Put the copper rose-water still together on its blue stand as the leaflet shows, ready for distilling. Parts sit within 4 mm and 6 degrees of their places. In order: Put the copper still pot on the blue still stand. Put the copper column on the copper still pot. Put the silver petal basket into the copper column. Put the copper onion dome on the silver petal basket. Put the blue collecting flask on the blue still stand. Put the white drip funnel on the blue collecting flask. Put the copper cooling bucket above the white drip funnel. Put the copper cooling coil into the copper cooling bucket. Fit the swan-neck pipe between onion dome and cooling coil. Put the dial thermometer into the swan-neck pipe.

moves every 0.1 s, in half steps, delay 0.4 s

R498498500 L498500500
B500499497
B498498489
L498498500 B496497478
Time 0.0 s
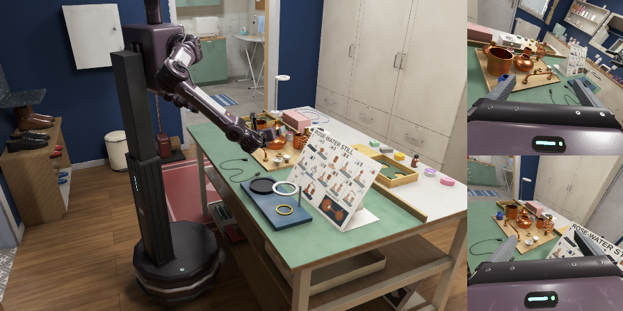C526 R534626574541518590588468466110e444556531 L463649715591516462470463412110e336594729

B495495467
B493493457
B491492448
B490491440
B489490434
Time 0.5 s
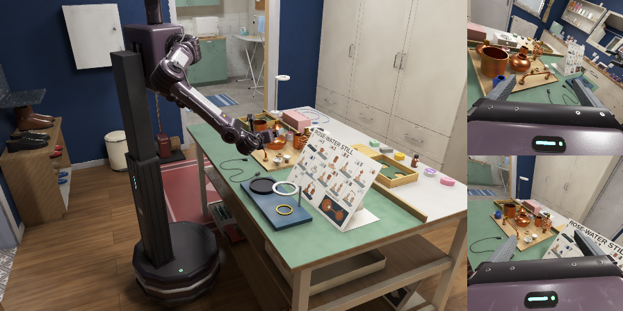C526 R530626564546518587586468461110e438556527 L468649709589516457465463414110e341594731

B488489429
B488488425
B488488424
B487488424
B487489426
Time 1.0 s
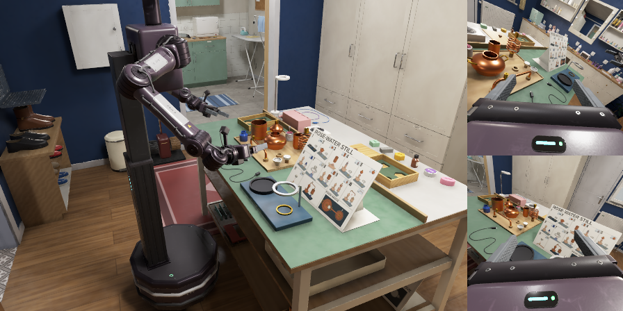C526 R508626528566518573574468441110e409556513 L482649683576516437445463425110e365594735

B488489428
B489490432
B490491439
B491492447
B493492455
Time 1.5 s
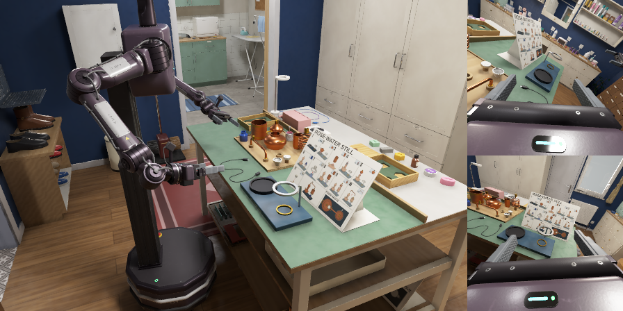C526 R470626492584518551554468422110e372556507 L491649648554516418426463444110e393594732

B494494465
B496496475
B498498486
hold
hold
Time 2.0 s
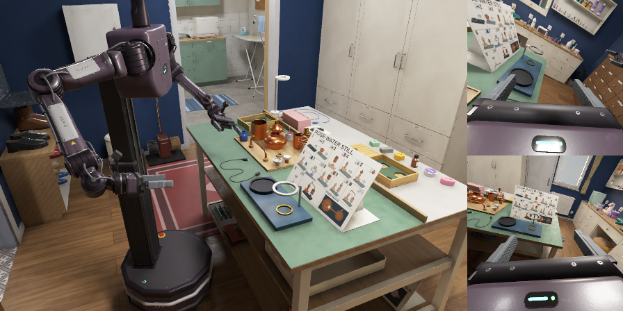C526 R440626475592518534538468413110e346556509 L490649624537516409417463459110e411594725

hold
hold
hold
hold
hold
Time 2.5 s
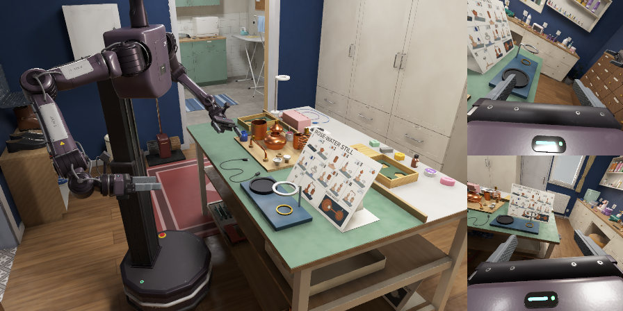C526 R436626474593518531536468412110e343556509 L490649622535516408416463461110e413594724

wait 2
R499500502
R499506502e500506500 L499498502e500504503
R499512502e500514500 Le498506506
R498516503e499518502 Le497510508
R498520503e499522502 Le498512509
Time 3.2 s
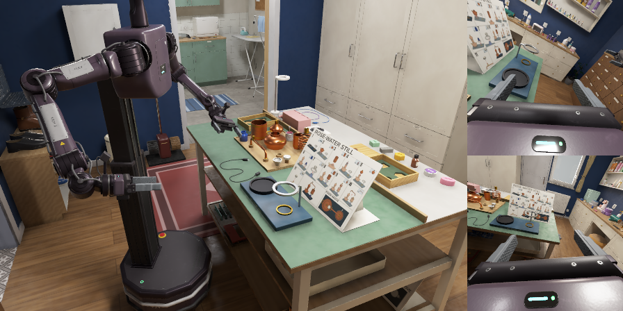C526 R436626473593518531536468412110e343556509 L490649622535516408416463461110e413594724

R499524502e500528500 Le499514512
R499528502e500532500 Le497516513
R499532502e500534500 Le497518513
R499536502e500536500 L499496502e497518513
R499538502e500538500 Le497520513
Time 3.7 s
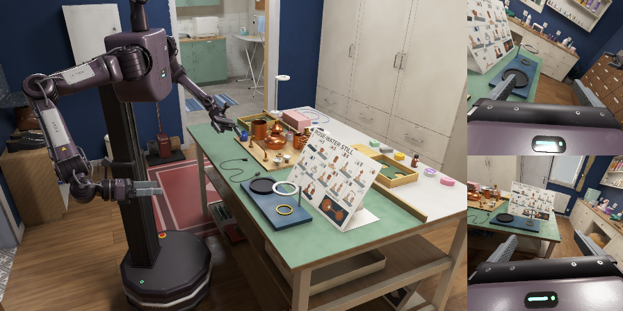C526 R436632473593518531536468412110e343562509 L490649622535516408416463461110e413597726

R499538502e500540500 Le499520514
R498540503e500540500 Le500520513
R498540503e500540500 Le500518513
R499538502e500540500 Le501518511
R499538502e500538500 Le501518511
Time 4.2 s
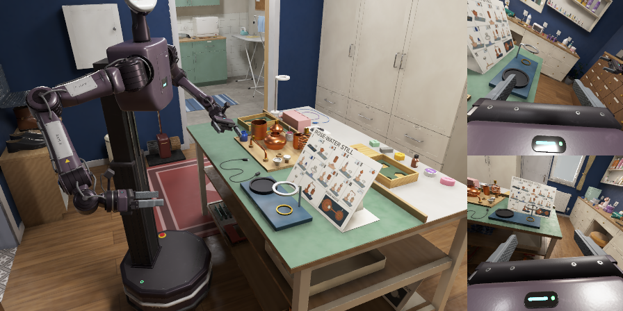C526 R436643473593518532536468412110e343573509 L490648622535516408416463461110e412602730

R499536502e500538500 L499500502e501518511
R499532502e499536502 Le503516512
R499528502e499532502 Le503514510
R499524502e499526502 L499500502e501512508
R499518502e500520500 Le501510506
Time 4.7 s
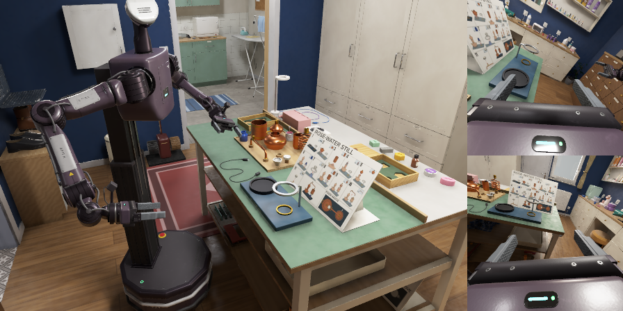C526 R436654473593518532536468412110e343584509 L490648622535517408416463461110e413608733

R499514502e500514500 Le502508504
R499508502e500510500
R499504502
hold
hold
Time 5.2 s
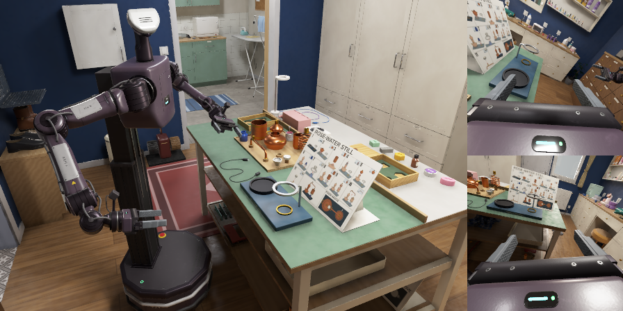C526 R436660473593518531536468412110e343590509 L490648622535516408416463461110e413611735

hold
E512500
E536500
E568501
E600501
E625501
E640501
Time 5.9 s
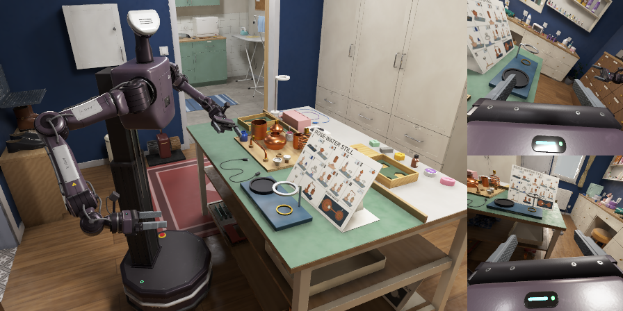C526 R436661473593518531536468412110e343591509 L490648622535516408416463461110e413611736

E643501
R499498503 E634501
E614501
L498500502 E585501
E550501
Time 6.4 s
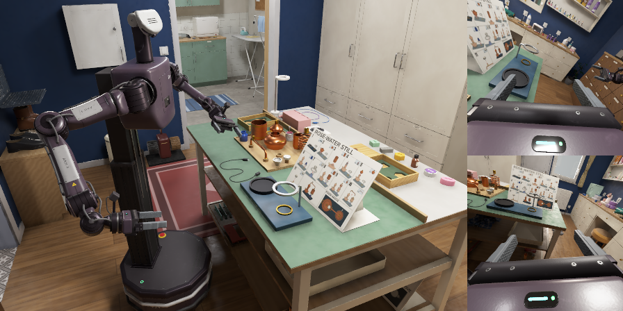C526 R436661473593518531536468412110e343591509 L490648622535516408416463461110e413611736

hold
hold
hold
hold
hold
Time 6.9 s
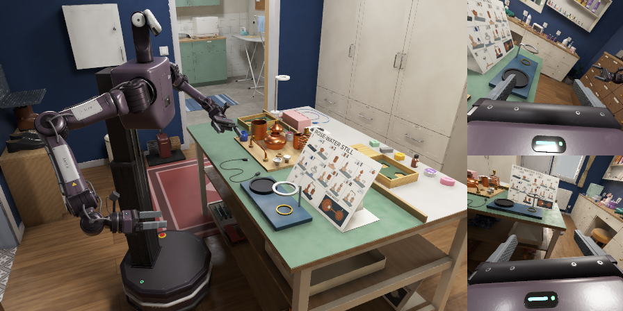C526 R436661474593518531536468412110e343591509 L490649622535516408416463461110e413611736

hold
L512480511502500501480
L527462524504498499500
L548466539510494501500
L569478553518490501500
L578488564522486502500
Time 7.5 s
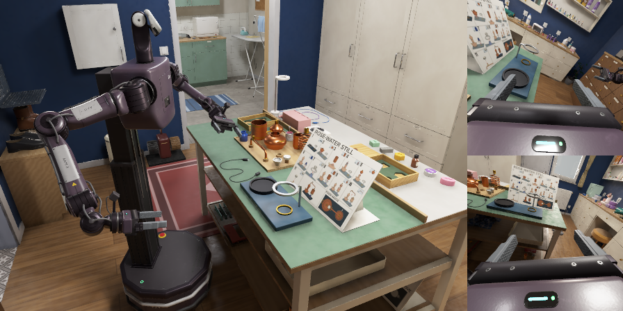C526 R436661473593518531536468412110e343591509 L491647623535517408416463461110e414609736

L577496570524484502500
L571504575524484502500
L568508578524486504500
L564512581526486505500
L559516584525484507500
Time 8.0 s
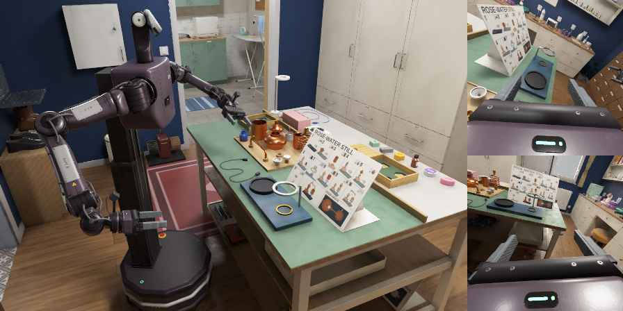C526 R436661474593518531536468412110e343591509 L510642637544533416421470447090e420598739

L553520588525484509500
L548522591525486509500
L544524592525486509500
L540528593525484509500
L535532594524484510500
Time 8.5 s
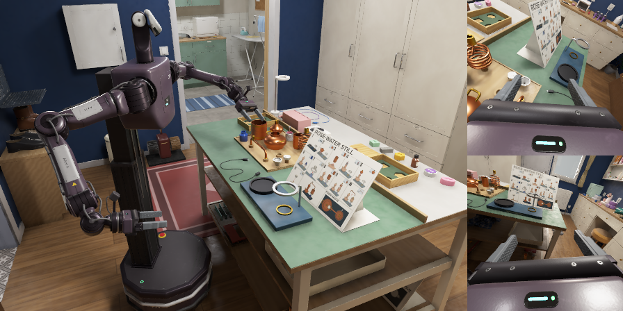C526 R436661474593518531536468412110e343591509 L528646660552553433431481430090e425595740

L531534593522486512500
L530540591522486512500
L529548588522486512500
L530554576520486511500
L530558560514490510500
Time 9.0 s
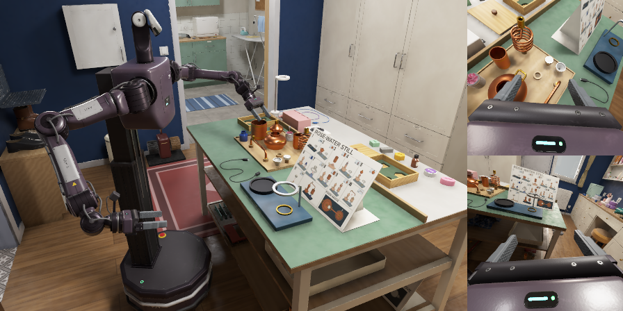C526 R436661474593518531536468412110e343591509 L539654686554571455443492418090e430599738

L526554534509494506500
L518542511
L508520502
L500504500
hold
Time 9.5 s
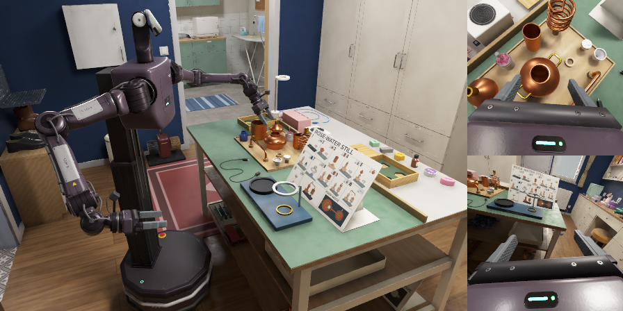C526 R436661474593518531536468412110e343591509 L548669704550582472452499412090e440607732

hold
hold
hold
L498498501
L498496501
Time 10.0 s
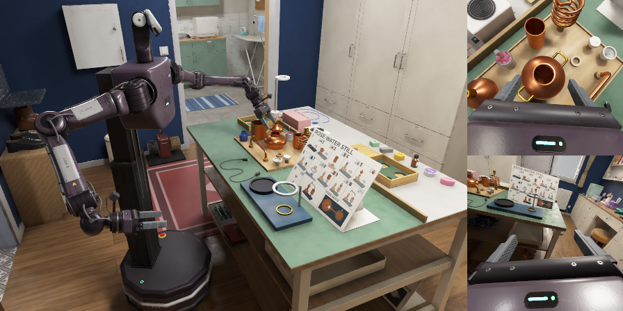C526 R436661474593518531536468412110e343591509 L549672704550582472452500412090e441608731

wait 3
L509520496
L519540491
L522548487
L521542489
L515534491
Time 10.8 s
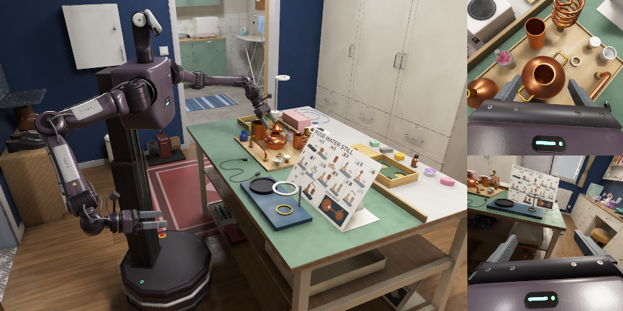C526 R436661474593518531536468412110e343591509 L550674704550582472452500412090e442609730

L510522494
L502512499
hold
hold
L498498499
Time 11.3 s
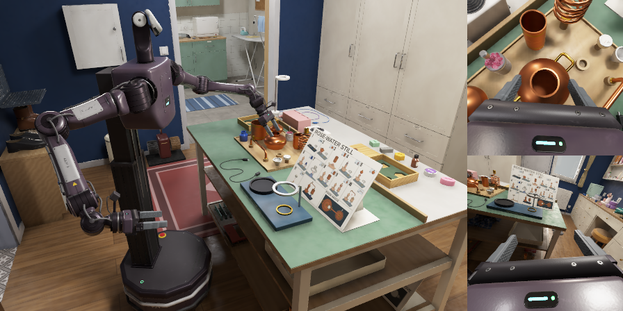C526 R436661474593518532536468412110e343591509 L556685701550582472452500412090e447615724

L498498499501498498460
L498498499501500498460
L498498501500500500460
hold
hold
L498500499500500500465
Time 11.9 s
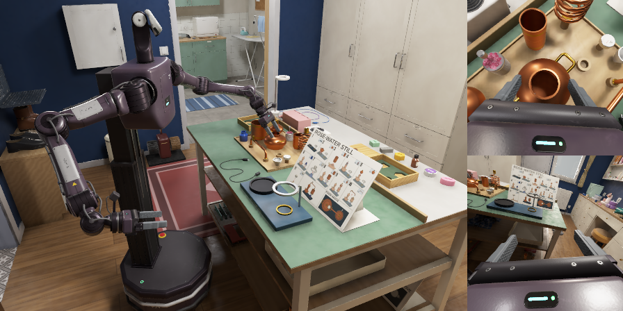C526 R436661474593518531536468412110e343591509 L556685701551582473452500412090e447615724

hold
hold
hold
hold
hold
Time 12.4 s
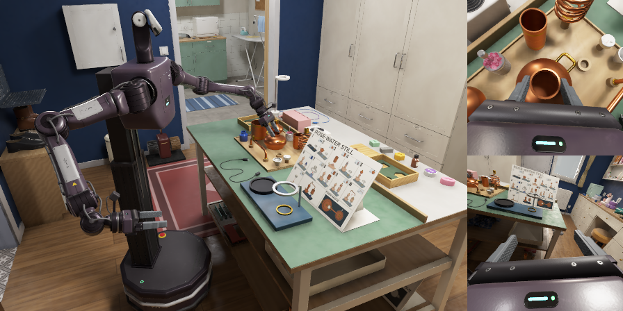C526 R436661474593518531536468412110e343591509 L556685701551582473453500412057e447615724

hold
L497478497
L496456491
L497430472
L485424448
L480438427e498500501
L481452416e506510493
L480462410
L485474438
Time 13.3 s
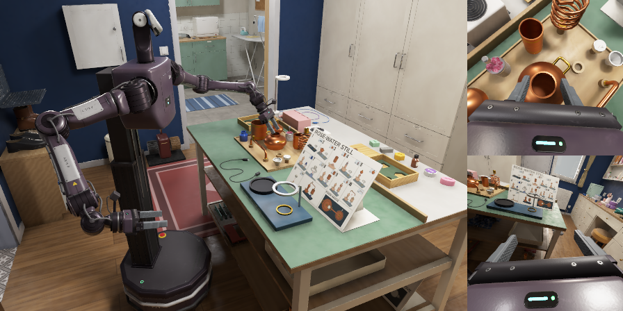C526 R436661474593518531536468412110e343591509 L555675697551582473453500412058e446612727

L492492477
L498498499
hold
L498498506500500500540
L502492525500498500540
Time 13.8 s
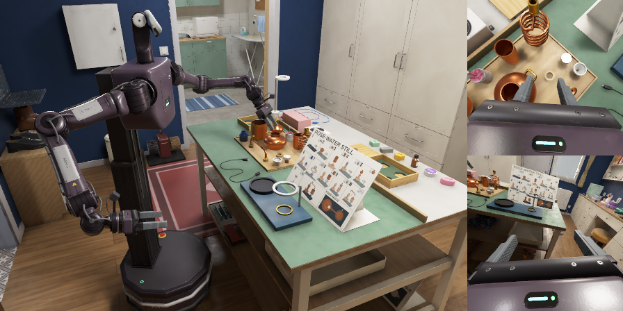C526 R436661473593518531536468412110e343591509 L550664677551582473453500412046e447613725

L503484552500494500540
L496486580500488500538
L485496595500482500500
L481516588498482499500
L484538568498486499500
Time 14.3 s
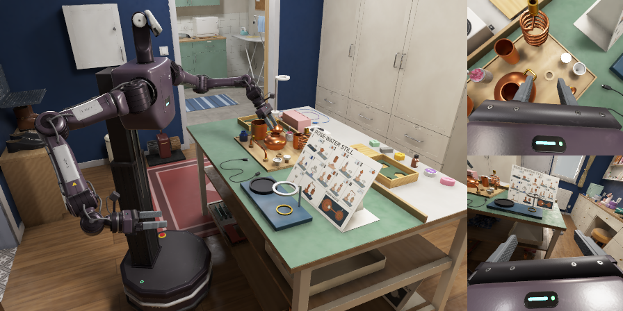C526 R436661473593518531536468412110e343591509 L551663681551582474454500411059e446611727

L498546539500490500500
L509540513
L508524500
hold
L496498501
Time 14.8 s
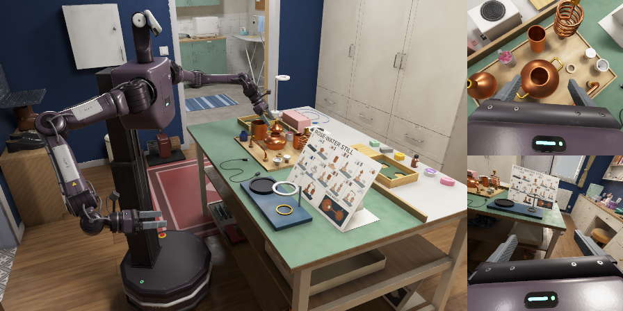C526 R436661474593518531536468412110e343591509 L548668702554582481467499406090e438608732

hold
hold
hold
L509522496
L519542492502498501500
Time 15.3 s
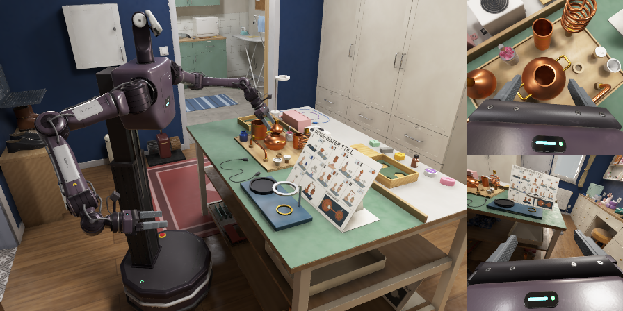C526 R436661474593518532536468412110e343591509 L550672703554582481468500405090e439609731

L523546490
L522542493
L516534494
L509524496
L502512499
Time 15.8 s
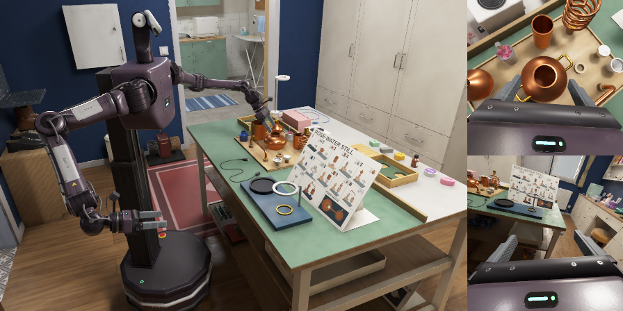C526 R436661474593518531536468412110e343591509 L553678702554582482469500405090e443614728

hold
hold
hold
L499498502500500500460
L499498502500500500460
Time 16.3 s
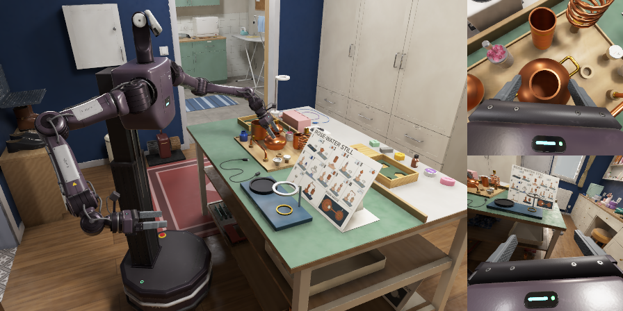C526 R436661474593518531536468412110e343591509 L556685700554582483469500405090e445616724

L498498499498500499460
hold
L498498501501500498472
hold
hold
hold
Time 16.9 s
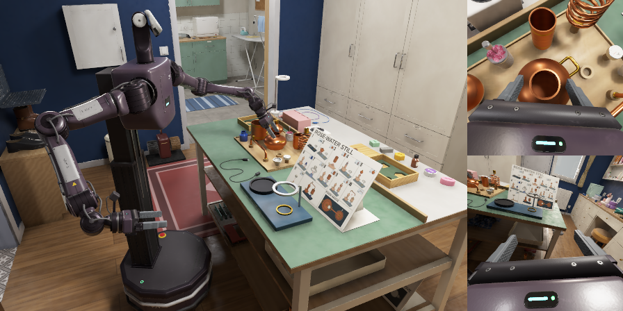C526 R436661474593518531536468412110e343591509 L556685700554582482469500405067e445616724

hold
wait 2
L499478496
L500458484
L506442454
L505440425
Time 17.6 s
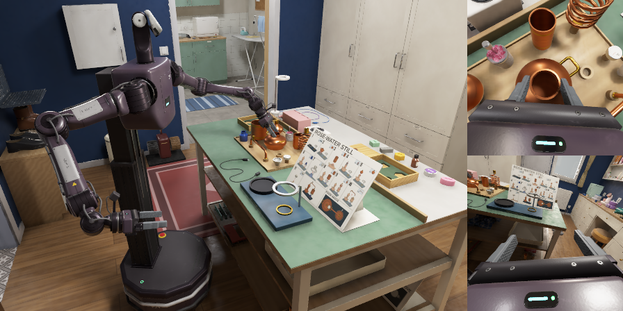C526 R436661474593518531536468412110e343591509 L556685700555582482469500405057e445616725

L506448405
L508460399e532520465
L504468398
L500472399498500499500
L496474398
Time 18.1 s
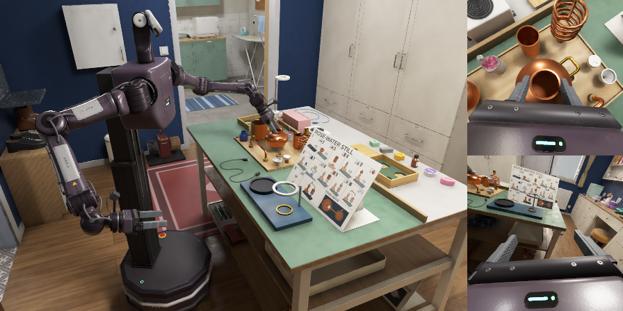C526 R436661474593518531536468412110e343591510 L557673685554582483469501405057e449616723

L492478397
L488480398
L484482396
L479484397
L475486398e525520443
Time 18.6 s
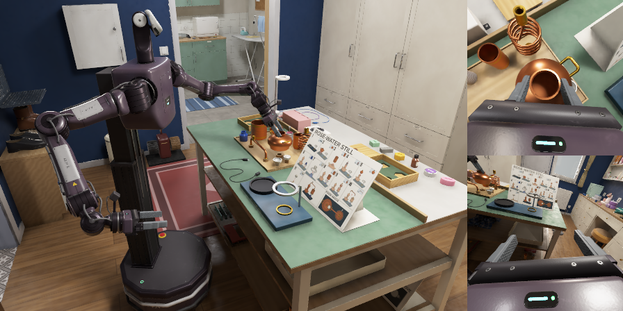C526 R436661474593518531536468412110e343591509 L558667656554582483469500405057e458621711

L470488401e522522442
L466488400
L463490404
L459494404
L454498407498500499500
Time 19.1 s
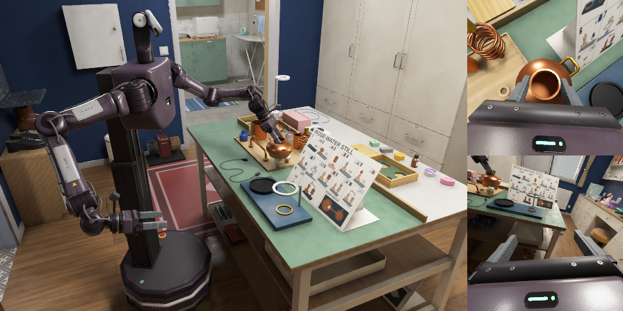C526 R436661473593518531536468412110e343591510 L552664627554582483469500405057e465626696

L452500409e502516438
L449504410e498516437
L447512412e499512442
L450520421
L456528433
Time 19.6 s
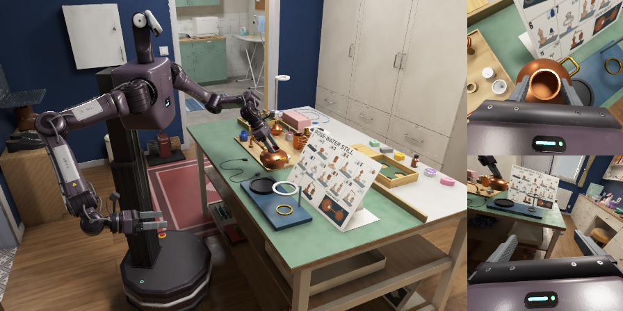C526 R436661473593518531536468412110e343591510 L541664600555582483470500405057e469630679

L471530461
L487528486
L496514501
L497500503
hold
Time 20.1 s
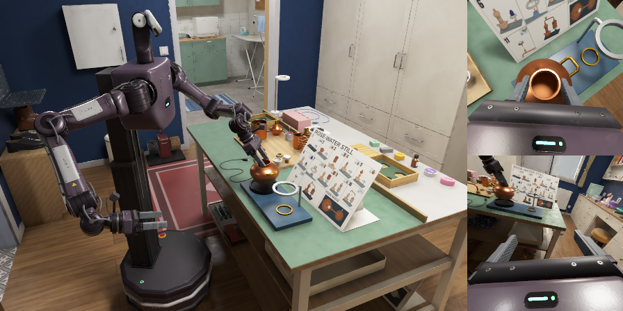C526 R436661473593518531536468412110e343591510 L529671580555582482469500405057e468631668

hold
hold
hold
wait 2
L497496503
L497500503
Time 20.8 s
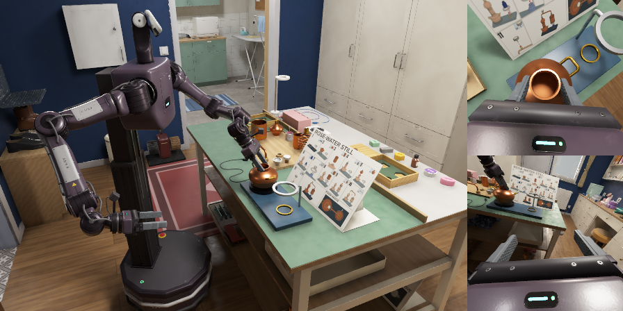C526 R436661473593518531536468412110e343591510 L529674579554582482469500405057e469631668

L497504503499502498500
L497504503
L497504503500502500500
L497504503
L498504501
L498504501
L497504503
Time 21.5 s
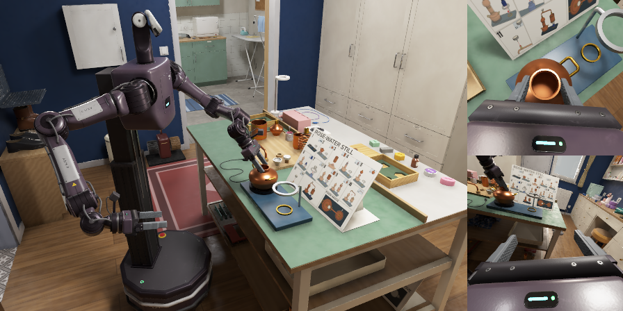C526 R436661473593518531536468412110e343591510 L529675580555581481468500405057e469630670

L497504503
L497502503
hold
hold
hold
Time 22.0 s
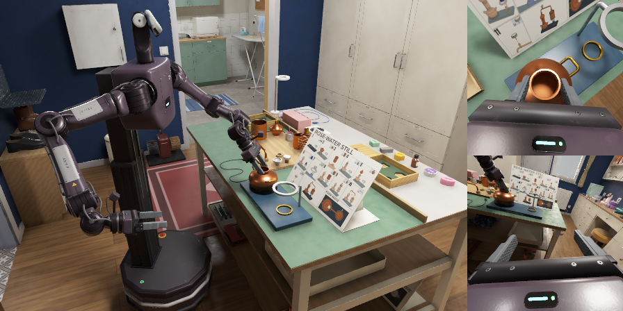C526 R436661473593518531536468412110e343591510 L529678580554582481468500405057e469630671

L498500501500500500527
hold
hold
hold
hold
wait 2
